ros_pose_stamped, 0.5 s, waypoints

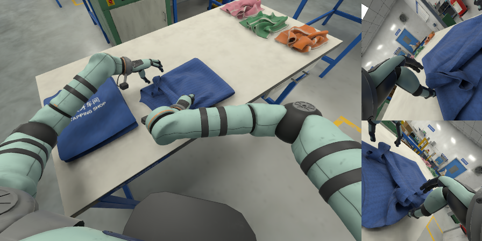R 464 76 860, 30 -7 -95, 93 -22 31, 60, tips 13 4 105, 18 76 106, 3 76 105. L 622 240 858, 29 -28 -91, -64 65 -41, 61, tips 13 -3 105, 18 -77 105, 3 -77 105. Base. Head 11 49. Camera 161 17 1305, 50 13 -86, 20 -98 -3
right_pose: {position: {x: 0.4642, y: 0.0759, z: 0.8605}, orientation: {x: 0.776, y: 0.612, z: 0.097, w: 0.122}}
right_gripper: {position: 0.0597}
right_thumb: {thumb_x: 0.0125, thumb_y: 0.0037, thumb_z: 0.1050}
right_index: {index_x: 0.0176, index_y: 0.0762, index_z: 0.1059}
right_middle: {middle_x: 0.0034, middle_y: 0.0758, middle_z: 0.1054}
left_pose: {position: {x: 0.6215, y: 0.2396, z: 0.8585}, orientation: {x: -0.373, y: 0.904, z: -0.191, w: 0.083}}
left_gripper: {position: 0.0614}
left_thumb: {thumb_x: 0.0127, thumb_y: -0.0028, thumb_z: 0.1047}
left_index: {index_x: 0.0178, index_y: -0.0768, index_z: 0.1055}
left_middle: {middle_x: 0.0033, middle_y: -0.0767, middle_z: 0.1053}
base: {forward: 0.0000, left: 0.0000, turn_left: 0.000}
head: {pan: 0.201, tilt: 0.850}

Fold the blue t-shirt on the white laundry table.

right_pose: {position: {x: 0.4494, y: 0.0989, z: 0.8987}, orientation: {x: 0.748, y: 0.663, z: 0.019, w: 0.021}}
right_gripper: {position: 0.0699}
right_thumb: {thumb_x: 0.0126, thumb_y: -0.0015, thumb_z: 0.1048}
right_index: {index_x: 0.0176, index_y: 0.0806, index_z: 0.1056}
right_middle: {middle_x: 0.0035, middle_y: 0.0806, middle_z: 0.1052}
left_pose: {position: {x: 0.5986, y: 0.2545, z: 0.8967}, orientation: {x: -0.364, y: 0.930, z: -0.042, w: 0.016}}
left_gripper: {position: 0.0701}
left_thumb: {thumb_x: 0.0128, thumb_y: 0.0020, thumb_z: 0.1045}
left_index: {index_x: 0.0177, index_y: -0.0806, index_z: 0.1053}
left_middle: {middle_x: 0.0033, middle_y: -0.0809, middle_z: 0.1050}
base: {forward: -0.0001, left: -0.0003, turn_left: 0.000}
